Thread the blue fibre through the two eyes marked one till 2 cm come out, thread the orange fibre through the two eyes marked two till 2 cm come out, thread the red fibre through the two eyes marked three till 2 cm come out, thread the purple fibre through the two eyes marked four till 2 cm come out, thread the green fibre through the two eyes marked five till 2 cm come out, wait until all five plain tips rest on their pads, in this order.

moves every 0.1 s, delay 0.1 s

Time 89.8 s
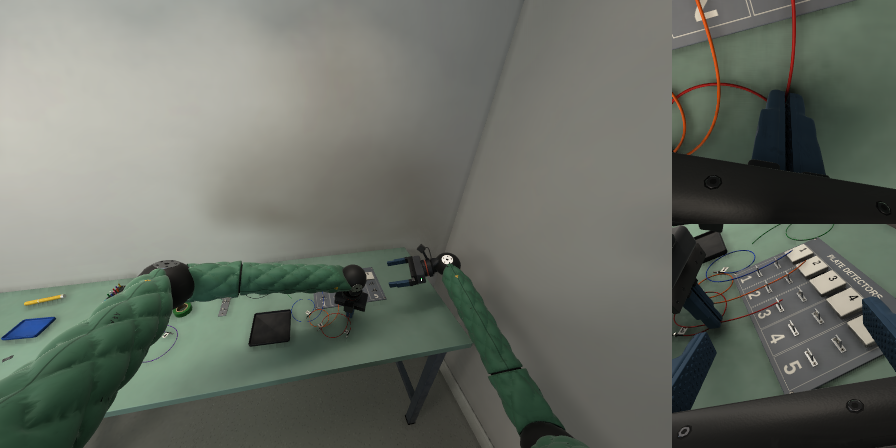C531 R553655418407534514515500599110e618667287 L513684391498599510595505470002e399595345

hold
hold
L498499503
L497499508
L497498510
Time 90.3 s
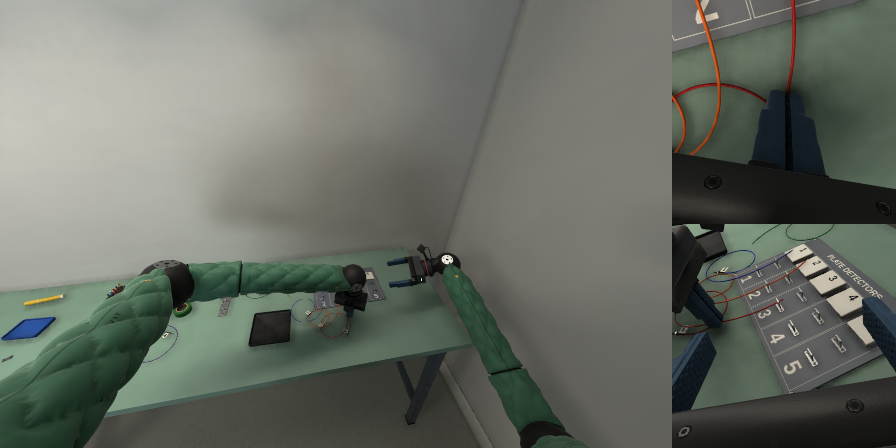C531 R553655418407534514515500599110e618667287 L513684392498599510595505470002e399595345

L497498511
L497498509
L498498506
hold
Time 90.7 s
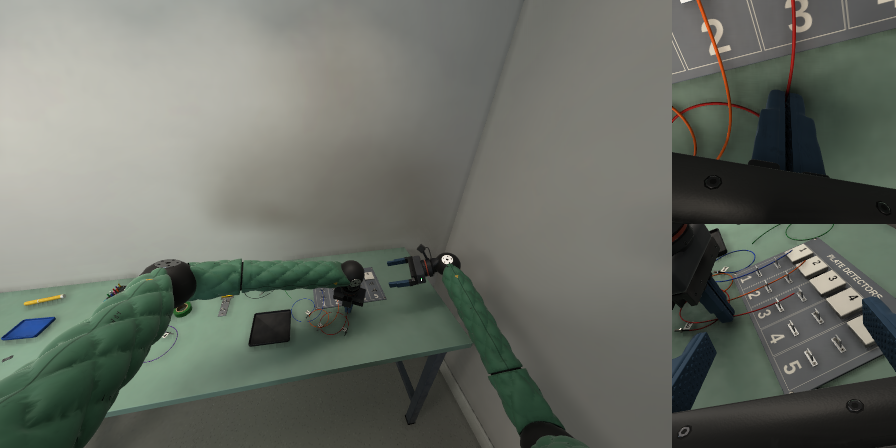C531 R553655418407534514515500599110e618667287 L512684397498599510595505470002e400595345

L499499500
hold
hold
hold
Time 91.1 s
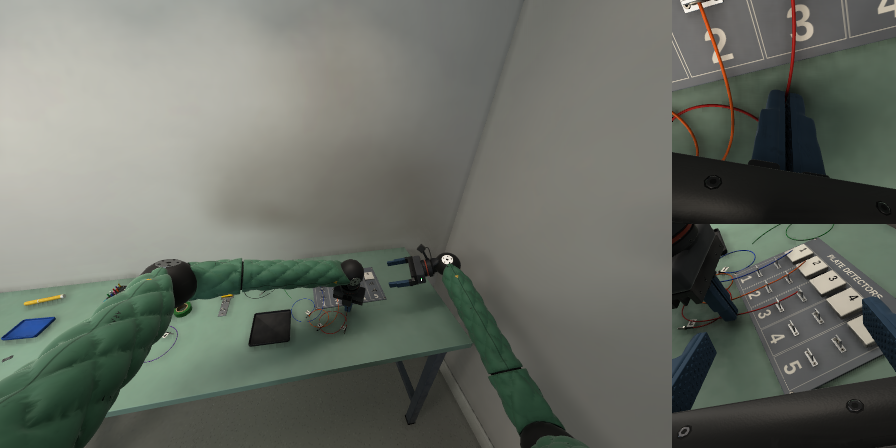C531 R553655418407534514515500599110e618667287 L512684398498599510595505470002e400595346

hold
L500497500498500500500
L499496501496500499500
L499497503
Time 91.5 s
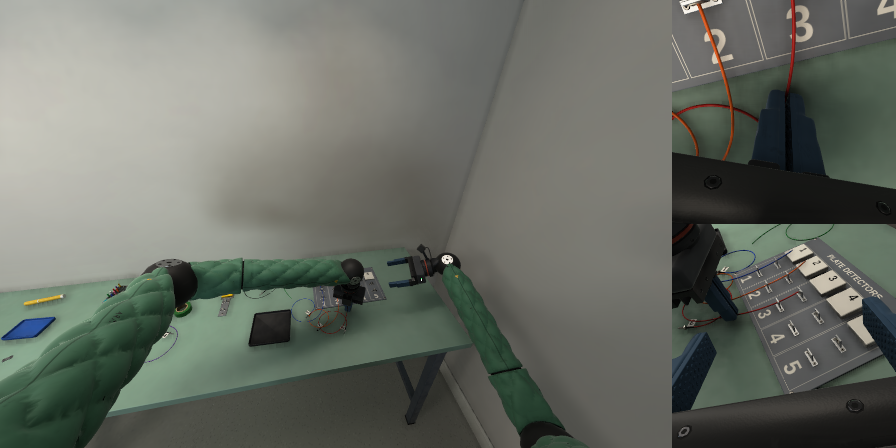C531 R553655418407534514515500599110e618667287 L512683399498600508595504470002e401595346

L499498505499499500500
L501498509500496500500e511500503
L502498513501493499500
L503498516501490499500
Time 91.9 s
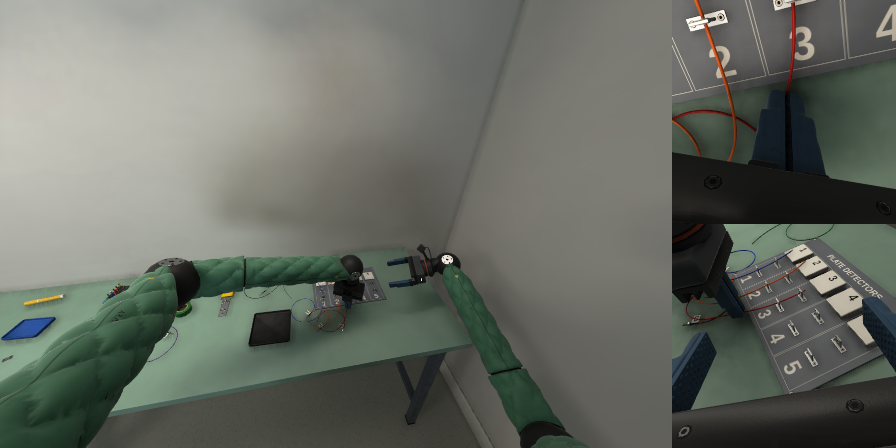C531 R553655418407534514515500599110e618667287 L513683402499600507596503474002e402594346

L503498518501488499500
L503498516500490499500
L501498511499493499500
L500497508498494500500
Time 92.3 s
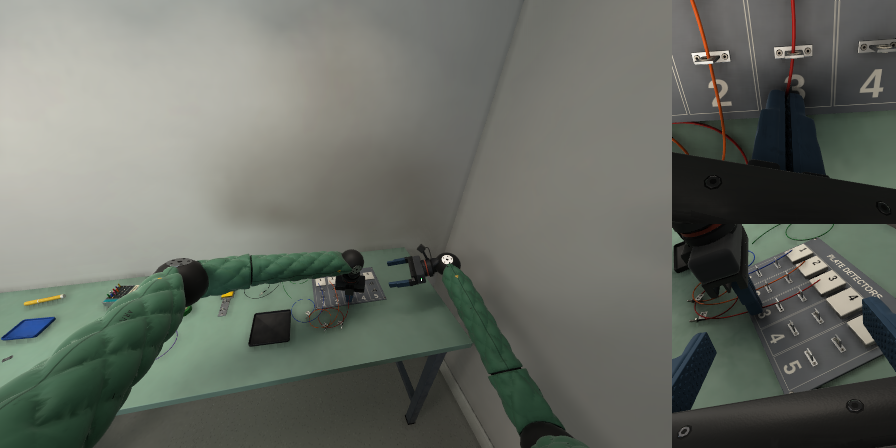C531 R553655418407534514515500599110e618667287 L514683409499600506599502488002e406595347

L500497506499495500500
L500498504500497499500
hold
hold
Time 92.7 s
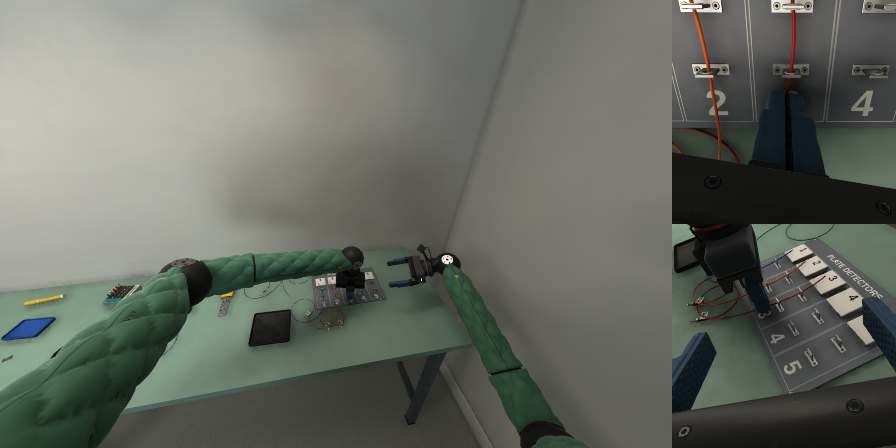C531 R553655418407534514515500599110e618667287 L514683412500600505600501494002e408596347

L499498498500500500500
L499498498500500500510
hold
hold
hold
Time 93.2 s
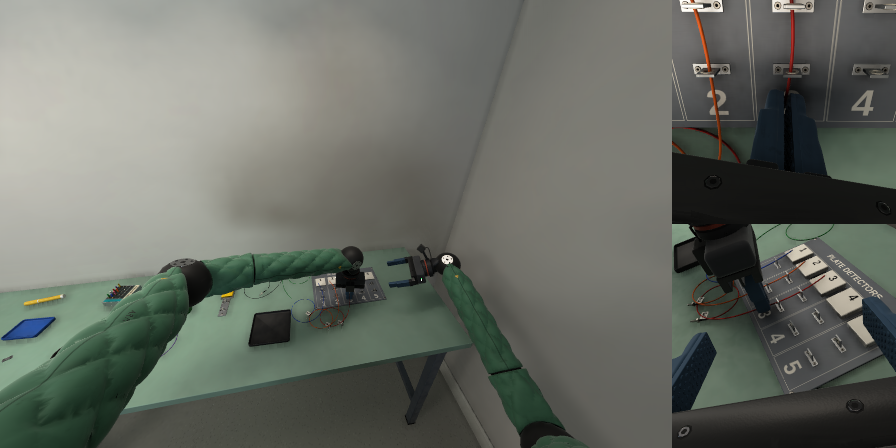C531 R553655418407534514515500599110e618667287 L514683412500600505600501494003e408596347

hold
hold
R506498500 L499487499
R514498501 L498473499500500500540
R523498502 L494459498502499500540
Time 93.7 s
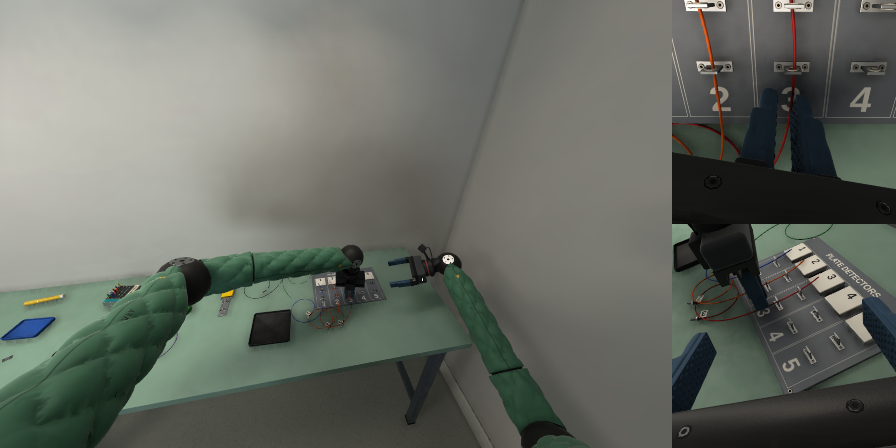C531 R555655418407534514515500599110e618666287 L514679412500600505600501494012e408595347

R526498503 L486452496505498499540
R523498503 L471452494510496497540
R516498502 L458461491514494496538
R508498501e497498508 L450470490517491495500
